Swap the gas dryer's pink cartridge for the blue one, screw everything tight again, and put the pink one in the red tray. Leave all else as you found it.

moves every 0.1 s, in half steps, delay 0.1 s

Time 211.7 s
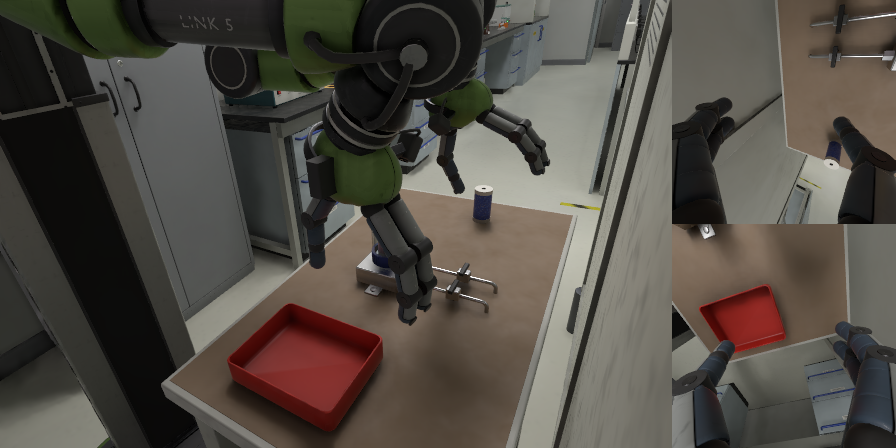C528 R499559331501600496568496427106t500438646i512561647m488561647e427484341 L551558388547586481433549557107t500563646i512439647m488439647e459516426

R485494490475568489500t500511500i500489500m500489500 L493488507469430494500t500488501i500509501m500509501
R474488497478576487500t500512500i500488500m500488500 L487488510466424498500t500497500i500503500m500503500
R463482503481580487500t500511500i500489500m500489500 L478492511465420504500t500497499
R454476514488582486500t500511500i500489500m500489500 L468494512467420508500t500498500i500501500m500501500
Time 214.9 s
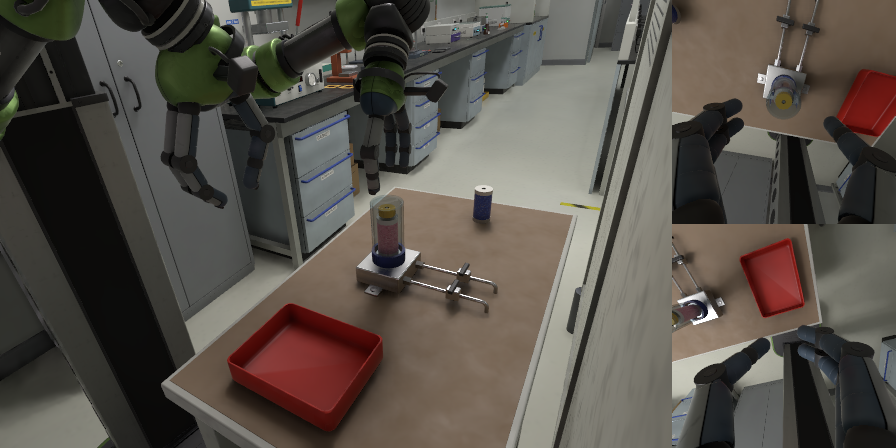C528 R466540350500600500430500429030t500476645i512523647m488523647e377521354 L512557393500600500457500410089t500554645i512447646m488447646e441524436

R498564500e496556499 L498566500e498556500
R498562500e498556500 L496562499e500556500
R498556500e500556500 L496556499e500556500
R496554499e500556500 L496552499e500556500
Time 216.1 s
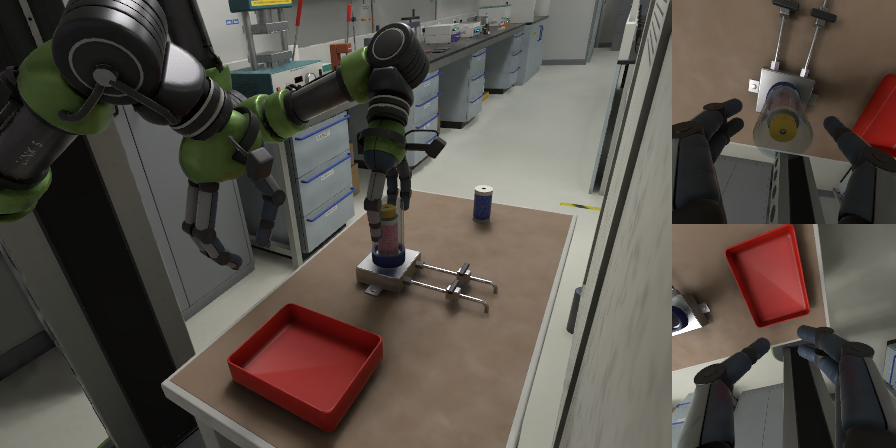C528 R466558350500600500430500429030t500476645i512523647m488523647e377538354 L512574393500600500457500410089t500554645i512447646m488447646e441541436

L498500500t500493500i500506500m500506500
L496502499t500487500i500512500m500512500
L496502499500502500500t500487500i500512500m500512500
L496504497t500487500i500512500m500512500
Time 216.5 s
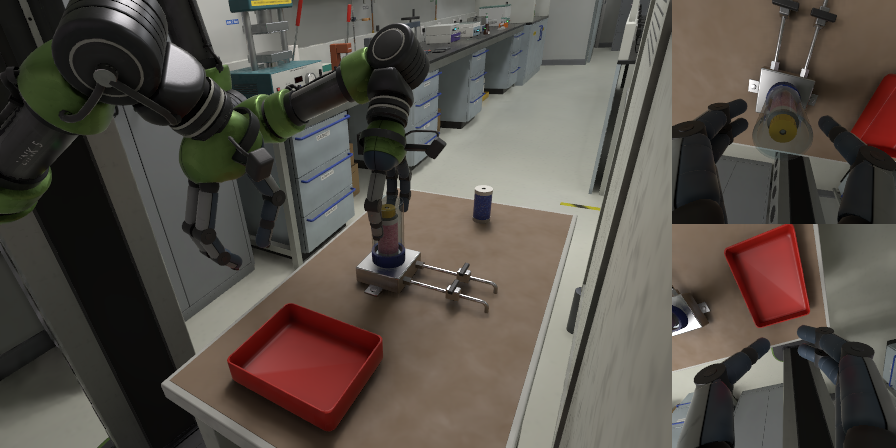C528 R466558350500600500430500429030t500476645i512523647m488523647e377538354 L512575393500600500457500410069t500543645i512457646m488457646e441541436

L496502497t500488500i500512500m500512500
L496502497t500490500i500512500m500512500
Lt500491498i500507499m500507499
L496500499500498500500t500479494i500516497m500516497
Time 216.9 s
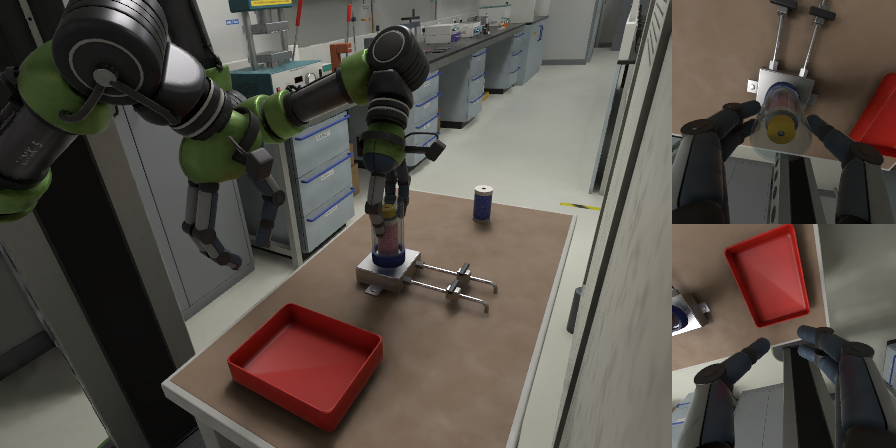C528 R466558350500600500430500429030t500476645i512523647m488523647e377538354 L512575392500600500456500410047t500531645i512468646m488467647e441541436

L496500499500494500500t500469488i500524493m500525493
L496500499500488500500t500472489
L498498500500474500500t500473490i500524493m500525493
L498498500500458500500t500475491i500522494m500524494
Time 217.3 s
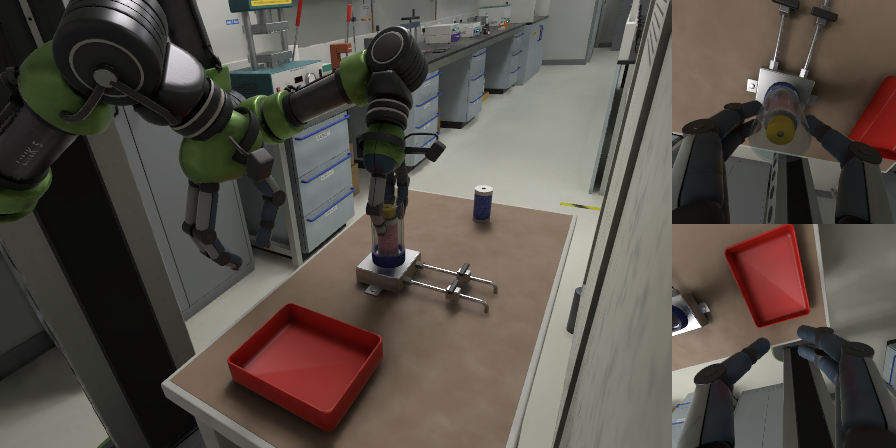C528 R466558350500600500430500429030t500476645i512523647m488523647e377538354 L512575392500600500461500408043t500529644i512469646m488467646e440541436

L498498500500442500500t500476492m500523494
L496498499498432498500t500477493i500520495m500522495
L496498499498426498500t500478493
L496498499498428498500m500521495
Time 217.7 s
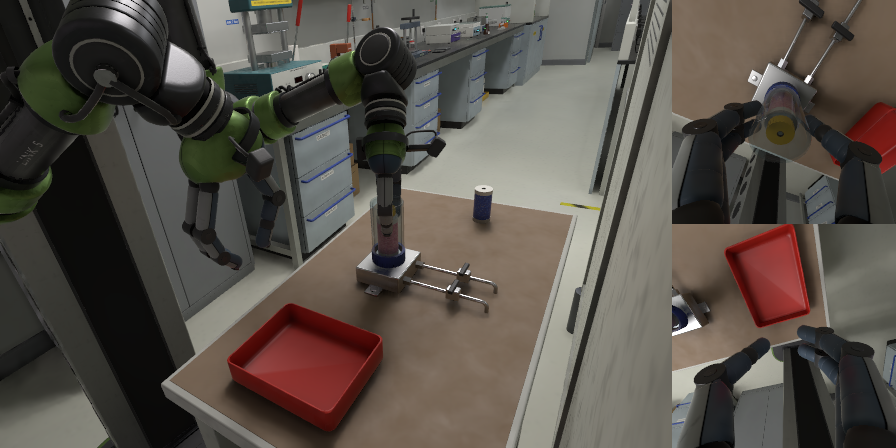C528 R467558350500600500430500429030t500476645i512523647m488523647e377538354 L512575392500600501494501400044t500529644i512468646m488467646e434541438

L496498499498446500500i500519495
Lt500479493m500520495
hold
Lt500479494
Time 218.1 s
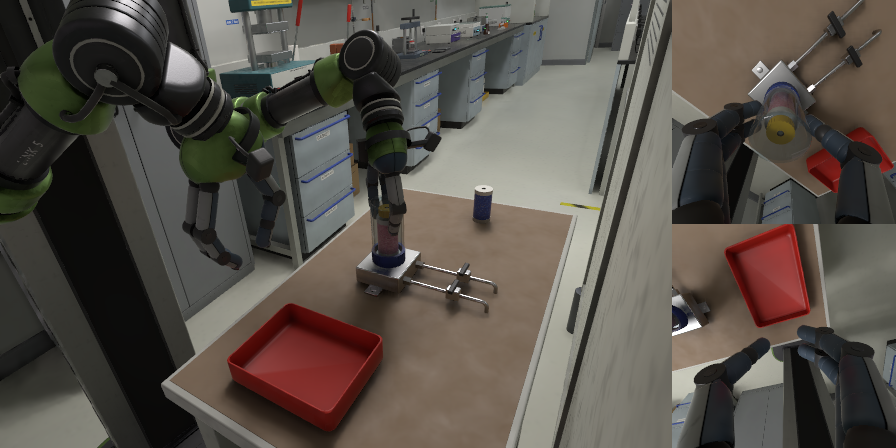C528 R467558350500600500430500429030t500476645i512523647m488523647e378538354 L512575392500600500517500401044t500529644i512468646m488467646e431541439

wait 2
Lt500489497i500510498m500510498
L496498497500500500500t500500499i500500501m500500501
L497498492t500501500i500499500m500499500
L490498481t500502500i500498500m500498500
L456498468t500503500i500497499m500497499
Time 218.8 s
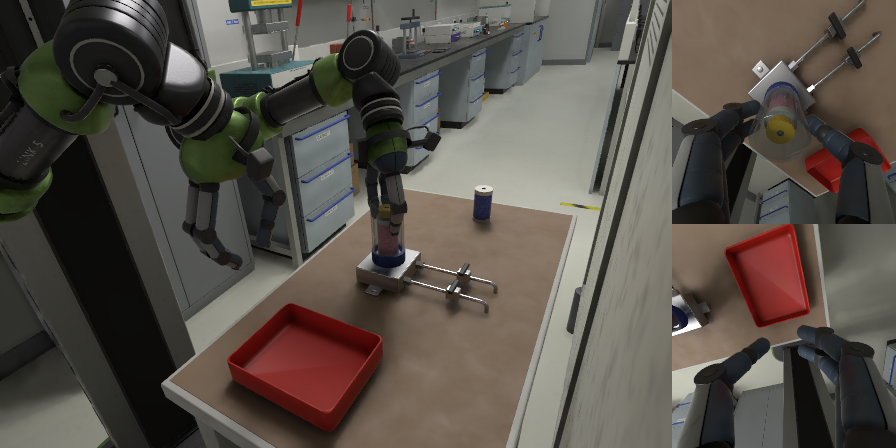C528 R466558350500600500430500429030t500476645i512523647m488523647e377538354 L512575392500600500517500402048t500530644i512465647m488464647e431541439

L418498465t500507501i500497500m500497500
L413498503t500507501m500498500
L441498549i500506500m500499500
L509498568i500504500m500501500
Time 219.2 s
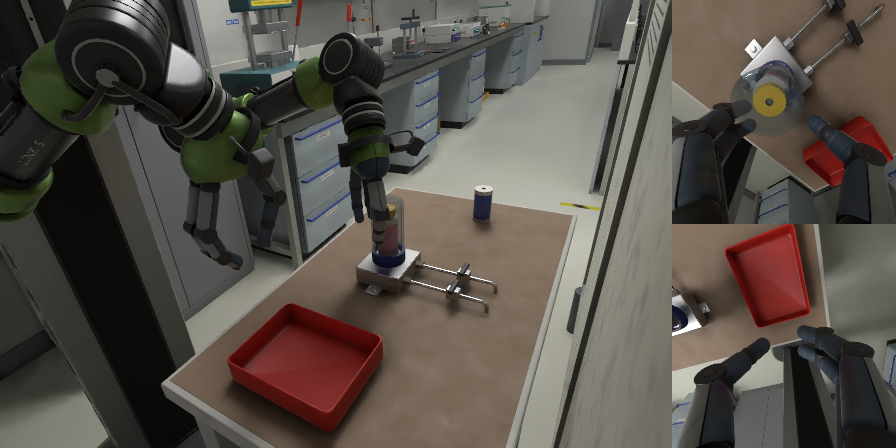C528 R466558350500600500430500429030t500476645i512523647m488523647e377538354 L502575389500600500517500401060t500537645i512460647m488461647e422541443

L573500560t500502500i500502500
L620498540
L632500521
L611500486t500491500
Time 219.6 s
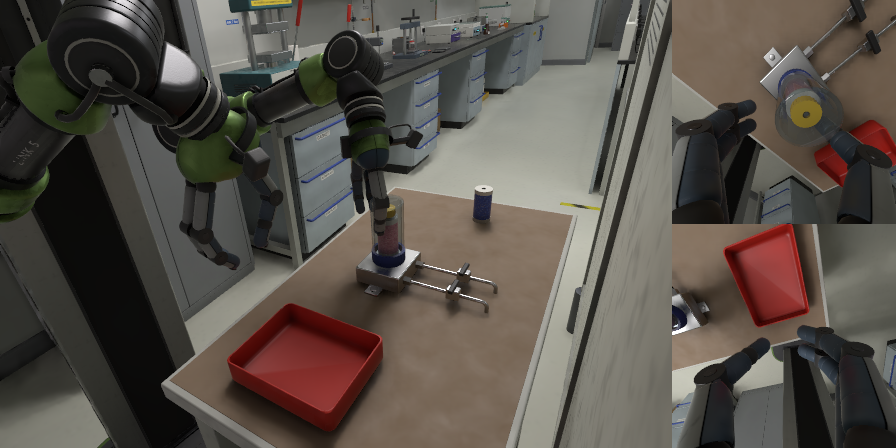C528 R466558350500600500430500429030t500476645i512523647m488523647e377538354 L512575397500600499516499401070t500549645i512462647m488462647e432541439

L562498445t500490500
L485496431t500497500
L419494443
L374496459t500501500
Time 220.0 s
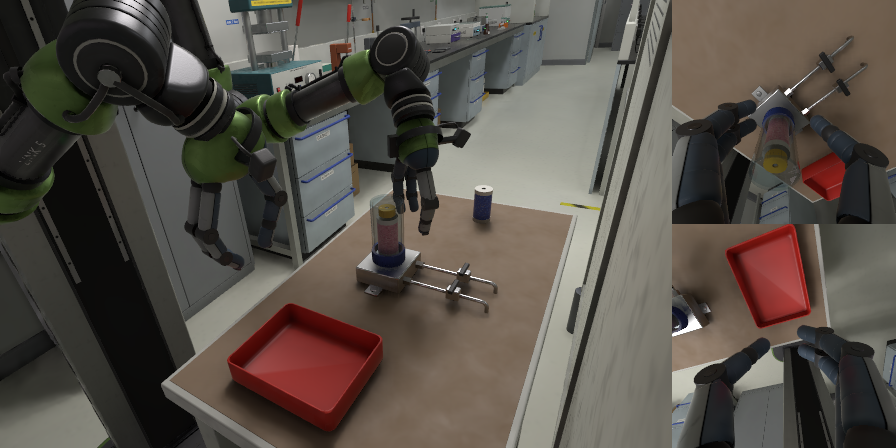C528 R467558350500600500430500429030t500476645i512523647m488523647e377538354 L521575391499600500517500401059t500538645i512462647m488462647e438541437

L360498475
L387498515m500512500
L434498556i500512500m500506500
L511498570m500501500
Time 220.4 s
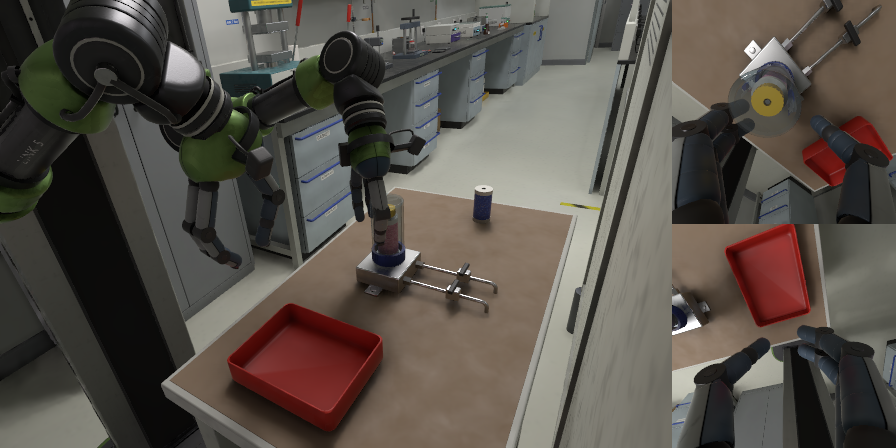C528 R466558350500600500430500429030t500476645i512523647m488523647e377538354 L502575389501600500517500401061t500539645i512460647m488462647e422541443

L575500558i500501500
L620498540
L630500523
L608498488
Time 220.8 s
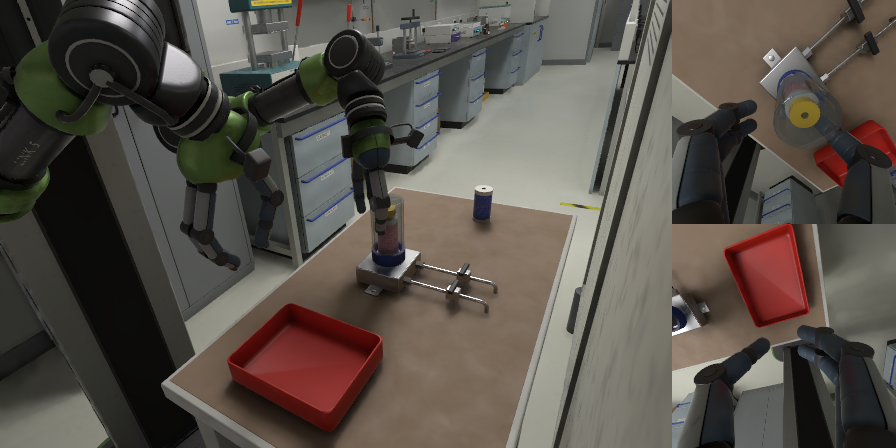C528 R466558350500600500430500429030t500476645i512523647m488523647e378538354 L512574397500600499516499401068t500548645i512462647m488462647e433541439

L560498445t500491500
L485496429t500498500
L419496441
L374496459
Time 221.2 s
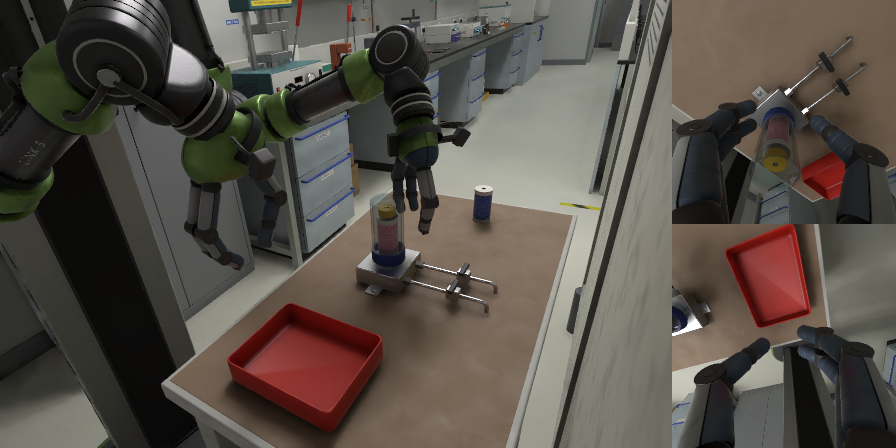C528 R467558350500600500430500429030t500476645i512523647m488523647e377538354 L521575391499600500517500401059t500538645i512462647m488462647e438541437

L360498477
L387498515m500513500
L434498556i500512500m500506500
L509498570m500502500
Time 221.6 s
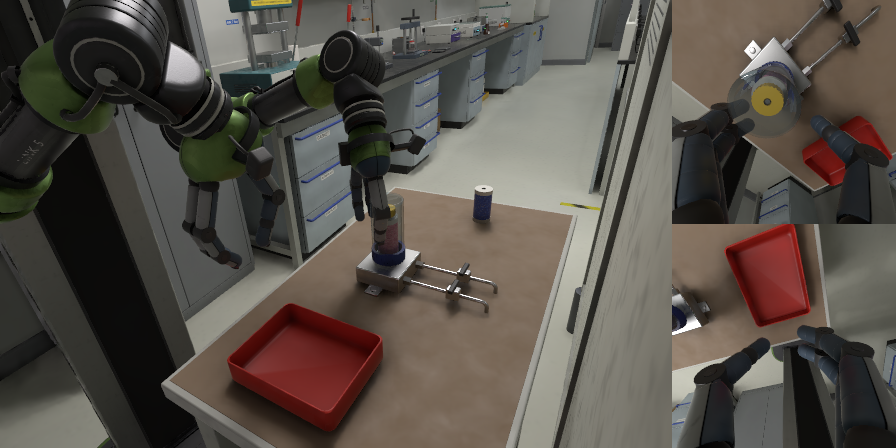C528 R466558350500600500430500429030t500476645i512523647m488523647e377538354 L502574389501600500517500401061t500539645i512459647m488462647e423541443

L575500558i500502500
L620498540m500499500
L632498523i500499500
L608498488
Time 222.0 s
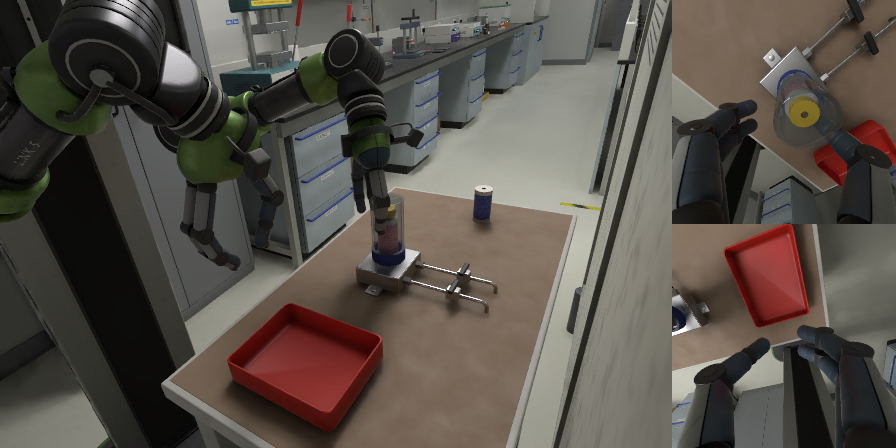C528 R466558350500600500430500429030t500476645i512523647m488523647e378538354 L512574397500600499516499401068t500548645i512463647m488463647e433541439

L559498447t500491500
L485496431t500498500
L419496441
L374496459
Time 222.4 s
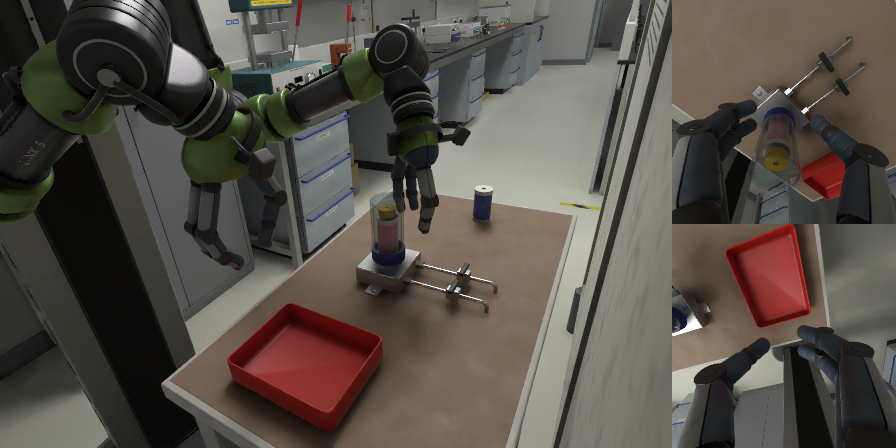C528 R467558350500600500430500429030t500476645i512523647m488523647e377538354 L521574391499600500517500401059t500538645i512462647m488462647e438541437

L360498475
L387498515m500512499
L434500556i500512499
L509500570m500502500
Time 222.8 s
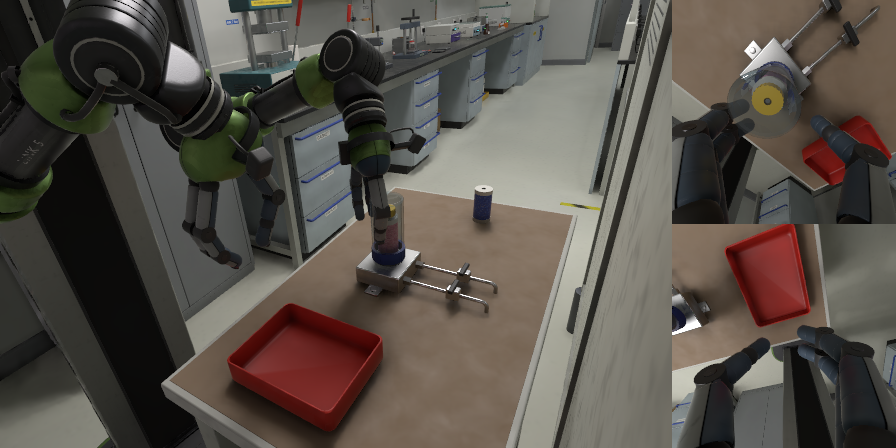C528 R466558350500600500430500429030t500476645i512523647m488523647e377538354 L502574389501600500517500401061t500539645i512459647m488462646e423541443

L567500555i500502500
L577498512m500499500
L555498479i500499500m500499500
L526498471i500499500
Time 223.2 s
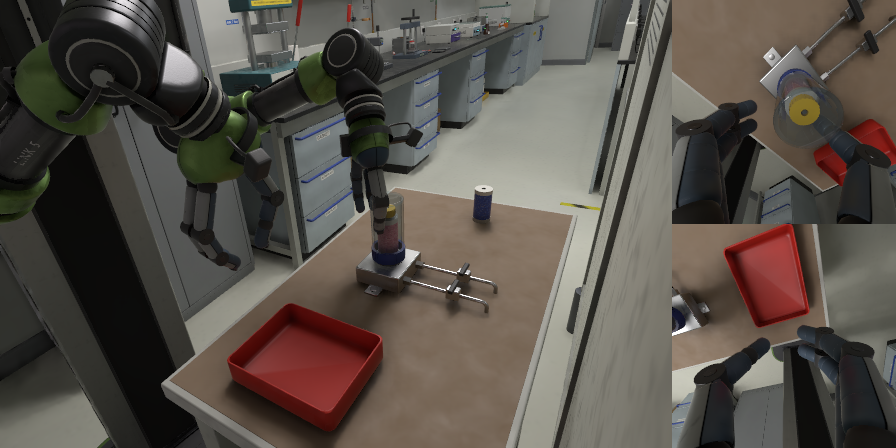C528 R466558350500600500430500429030t500476645i512523647m488523647e378538354 L510574396500600500517500401061t500541645i512463646m488462646e429541440

hold
hold
hold
hold
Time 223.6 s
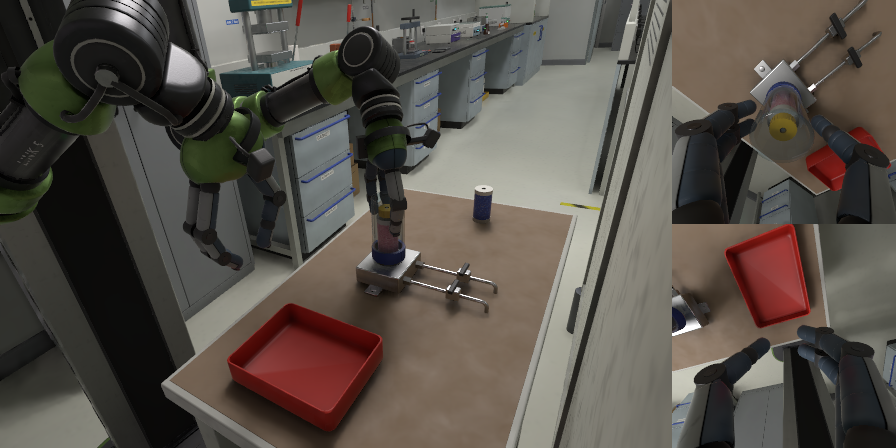C528 R466558350500600500430500429030t500476645i512523647m488523647e377538354 L512574393500600500517500401060t500539645i512462646m488462646e431541439

hold
hold
Lt500495500i500505500m500505500
L498498500500498500500
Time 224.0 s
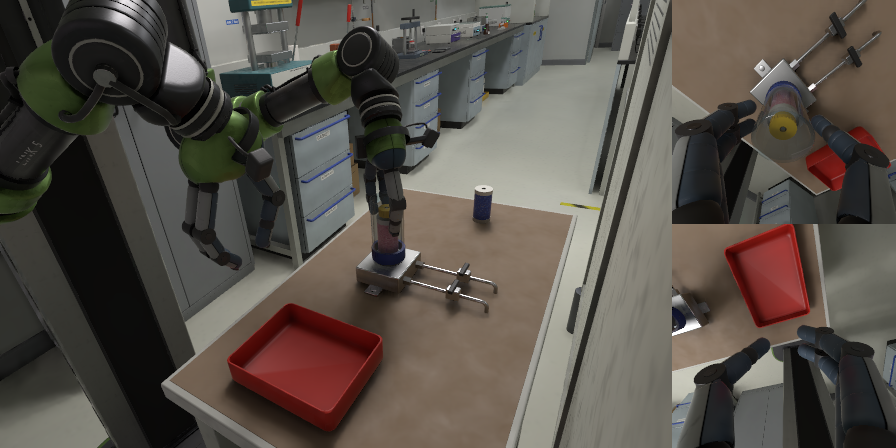C528 R466558350500600500430500429030t500476645i512523647m488523647e377538354 L512574393500600500517500401060t500539645i512462646m488462646e431541439

L498498500500492500500t500495500i500505500
L498498500500484500500t500495500i500505500m500505500
L498498500500458500500t500495500i500505500m500505500
L498498500500432498500t500494499
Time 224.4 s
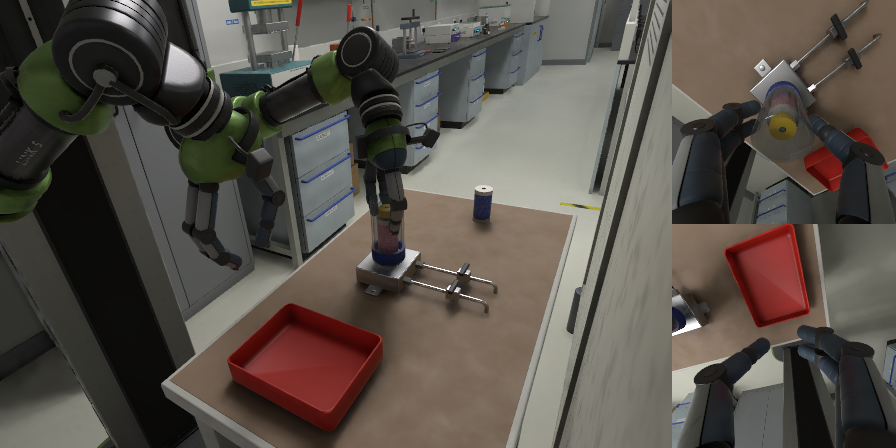C528 R466558350500600500430500429030t500476645i512523647m488523647e377538354 L512574393500600500522500403048t500533645i512467646m488468646e430541440

L498498500500410498500t500481495i500514497m500514497
L498496500500406498500t500470489i500523494m500522494
L498492500498430498500t500474491i500522494m500521494
L498488498t500476492
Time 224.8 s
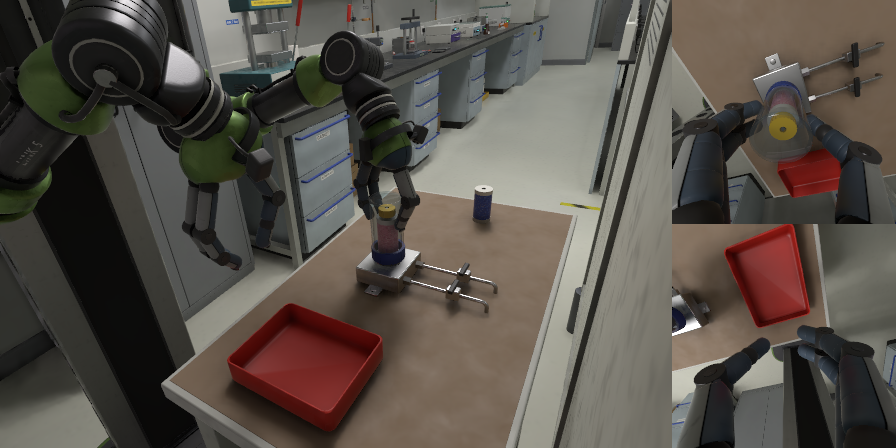C528 R466558350500600500430500429030t500476645i512523647m488523647e377538354 L512574393500600501564501423044t500530644i512468647m488469646e425541442

L498490500t500480494i500520495m500519495
L498494500500496500500t500481495i500519496m500518496
Lt500482495i500518496m500517496
Lt500483496i500517496m500516496
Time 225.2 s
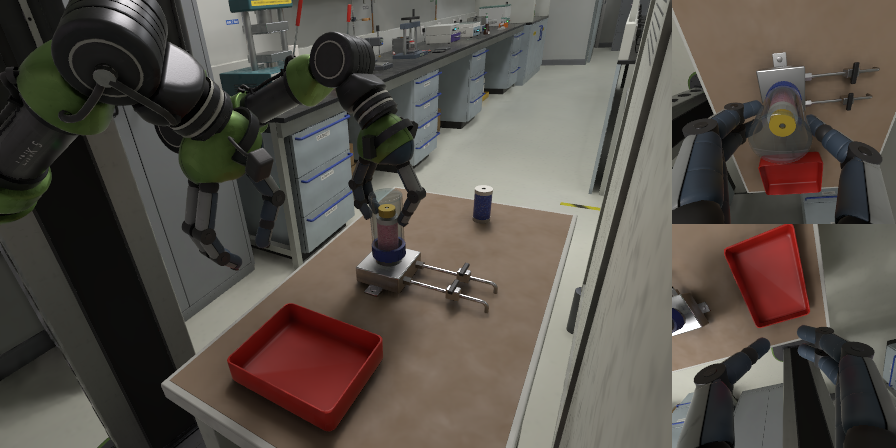C528 R466558350500600500430500429030t500476645i512523647m488523647e378538354 L512573393500600500572500430044t500530645i512468647m488469646e425541442

Lt500484496
Li500516497m500515497
L498494500500502500500t500484496i500515497m500514497
L498486500500506500500
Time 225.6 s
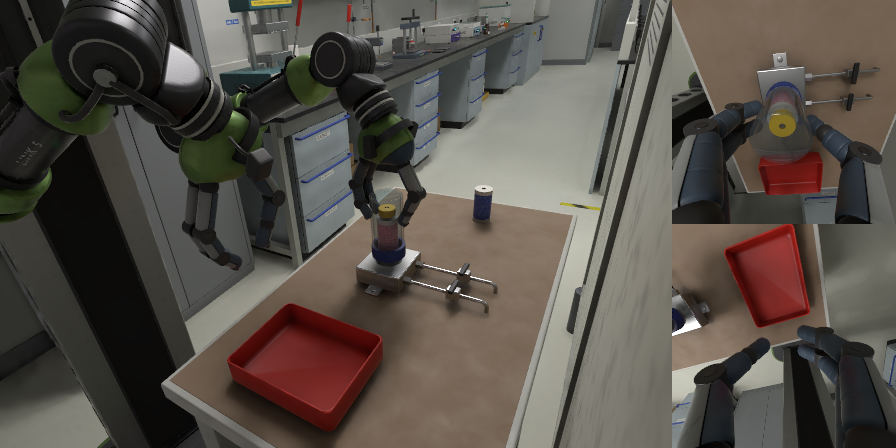C528 R466558350500600500430500429030t500476645i512523647m488523647e377538354 L512573393500600500572500430045t500530645i512469647m488469646e425541442

L498472500500514500500t500485496
L498456502500526498500
L498442500500536500500
L498430502500542500500
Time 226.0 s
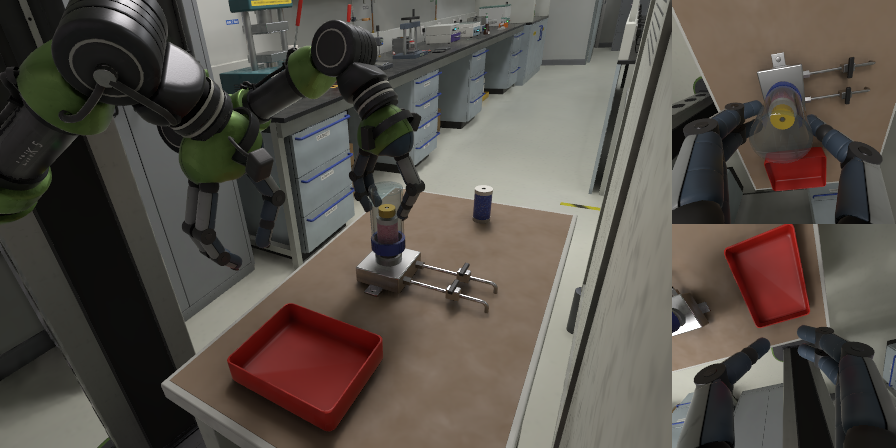C528 R466558350500600500430500429030t500476645i512523647m488523647e377538354 L512567393500600500563500423045t500530645i512469647m488469646e427541441

L498422500500546500500
L498420500500548500500
R503500506 L498420502500548500500
R512500514500498500500 L499422504500548500500
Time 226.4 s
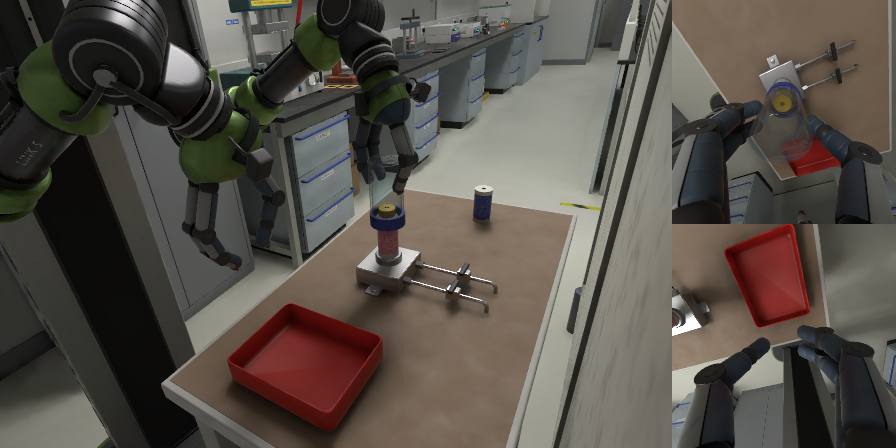C528 R467558350500600500430500429030t500476645i512523647m488523647e378538354 L512555393500600500541500409045t500531645i512469647m488469646e435541438

R530500532500494500500 L502428514500540500500
R553500553500490500500 L512438534500528500500
R577500577500486498500 L524456564500506502500
R593500591500482498500 L538476594500486502500
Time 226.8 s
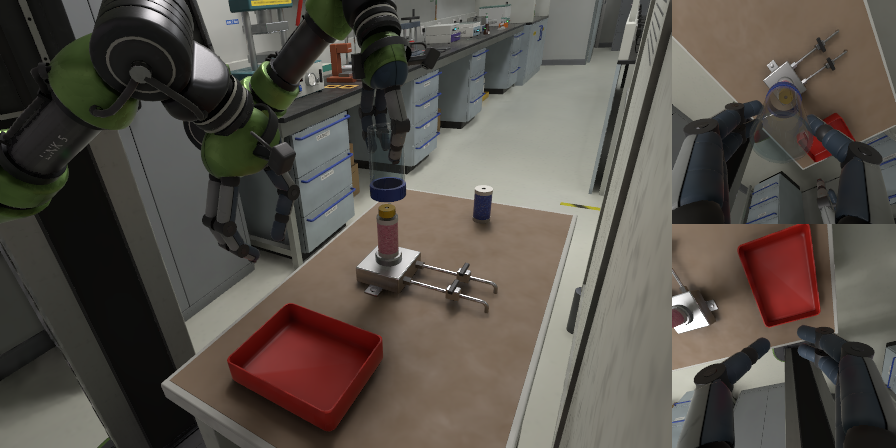C528 R474558357499600500433500426030t500476645i512523647m488523647e384536355 L514545397501600500525500403045t500531645i512469647m488469646e443540436

R602502600500480498500 L547494617500470502500
R604502602500480498500 L552502628502460500500
R604502602500482498500 L550510628502456500500
R604500602500482498500 L548518625502454500500
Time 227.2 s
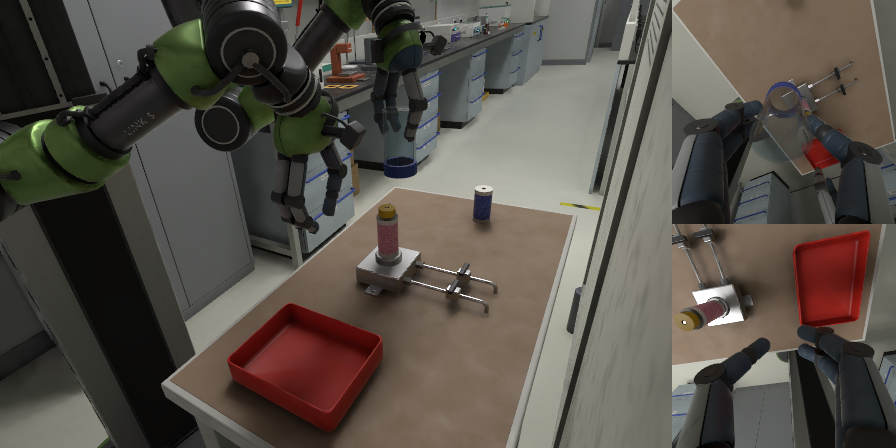C528 R491559373500600500442500419030t500476645i512523647m488523647e399530359 L522544416500600499542500409045t500530645i512469647m488469646e446540438

R600500598500482498500 L544538613502458500500
R597500593500482498500 L538564598502466498500
R582500579500484498500 L527592572502478498500
R563500561500488498500 L514616546
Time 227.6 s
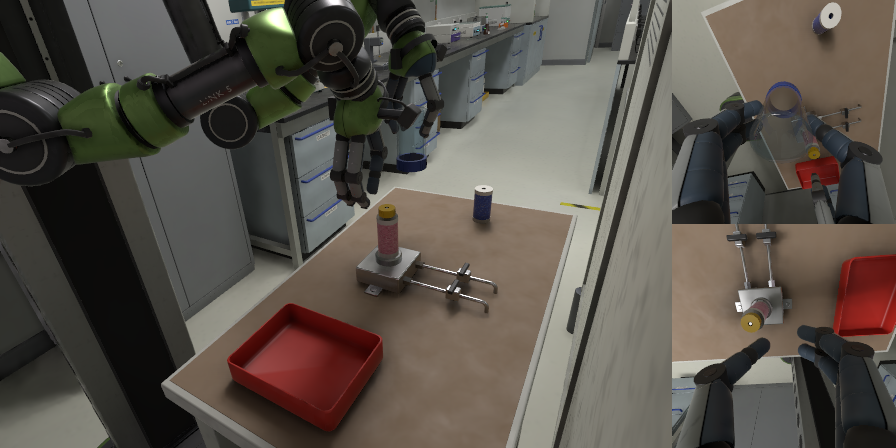C528 R507559388499600500450499414030t500476645i512523647m488523647e414520365 L529553433499600500559500420045t500530645i512469647m488469646e444540441

R537498539 L505626523
L499628508
R503498506 L496612501
L496588499
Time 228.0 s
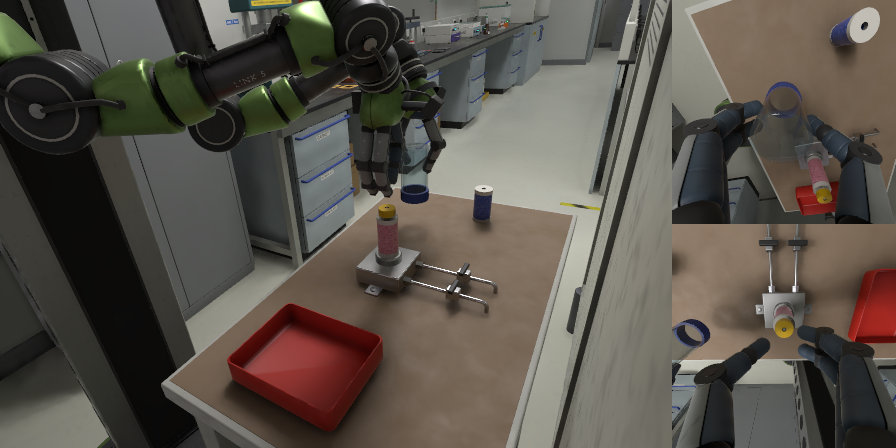C528 R512559393500600500452500412030t500476645i512523647m488523647e419516367 L530573436499600500561500421045t500530645i512469647m488469646e437541440

L496562499
L498544500
L498528500
hold
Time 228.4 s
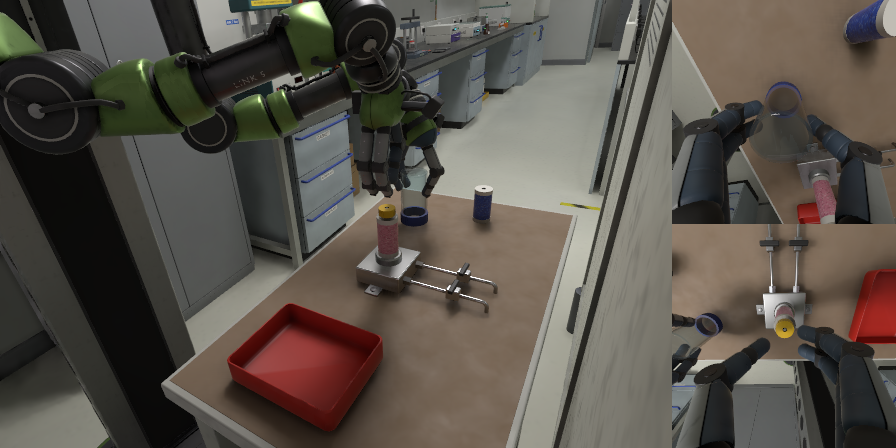C528 R512560393500600500452500412030t500476645i512523647m488523647e419516367 L531582436500600500561500421045t500530645i512469647m488469646e435541440

hold
hold
R498506500 Lt500489498i500511498m500510498
R498518500 L496496499t500496499i500504499m500504499
R498536500 Lt500501500i500499500m500499500
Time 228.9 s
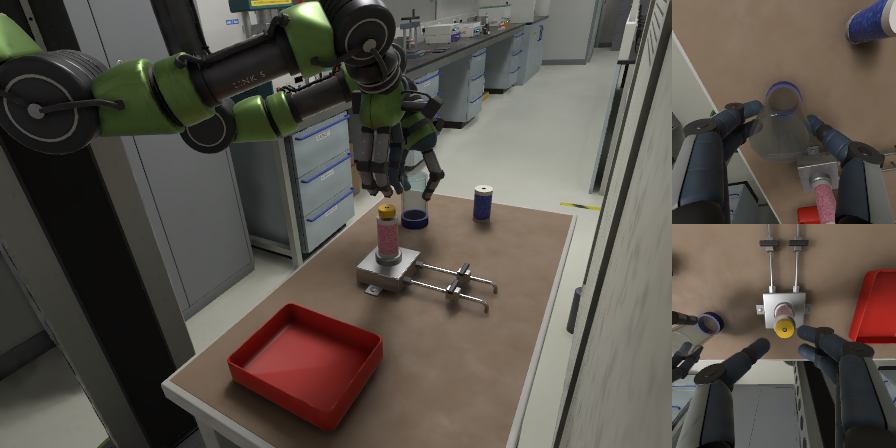C528 R512560393500600500452500412030t500476645i512523647m488523647e418516367 L530583436500600500561500421045t500531645i512469647m488469646e435541440

R498548500 L496492499t500502500i500498500m500498500
R498548500 L498484500t500503500i500497500m500497500
R498538502 L498470500t500504500i500496500m500496500
R501522508 L498446502t500512500i500488500m500488500
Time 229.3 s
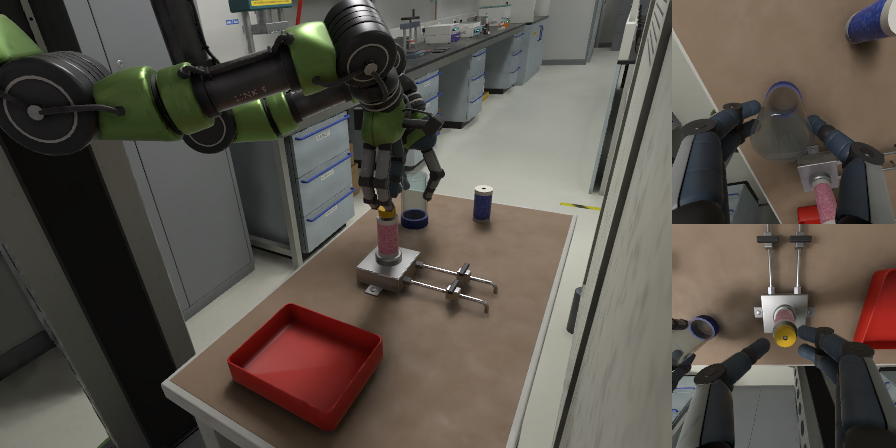C528 R512567393500600500452500412030t500476645i512523647m488523647e418516367 L530582436500600500561500421051t500534645i512466647m488466646e435541440

R510510513 L498424502t500514500i500486500m500486500
R542500503 L498406502
R565498484 L498404500
R549496452 L496420499i500498500
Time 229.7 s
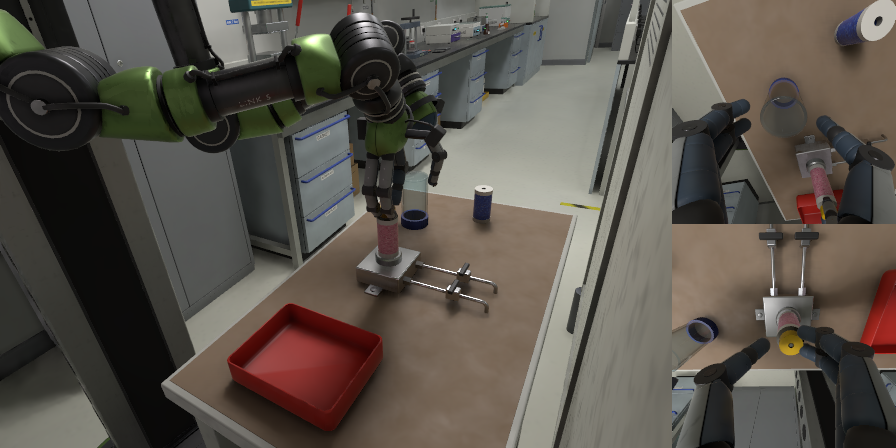C528 R515570394499600500452499412033t500476645i512523647m488529648e423511368 L530570436501600500561500421077t500547645i512453647m488453647e438541441

R507496434m500492498 L498442500
R451500455 L498466500
R414498495m500499500
R395496533
